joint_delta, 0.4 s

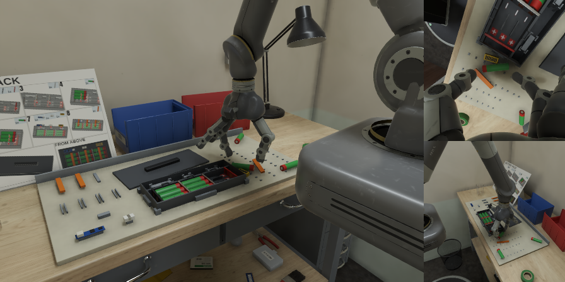R joints 8 29 0 124 -11 35 -34, 473 -64 68, -6 -1 -100, 94 33 -6, 72, tips 0 -49 176, 30 124 157, 0 47 178, -30 124 158. Torso joints 834. Base. Camera -79 515 436, 71 -59 -39, -64 -77 1

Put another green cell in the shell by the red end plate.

R511503511501485495456501t500500500i500500500m500500500r500502498 B500500500
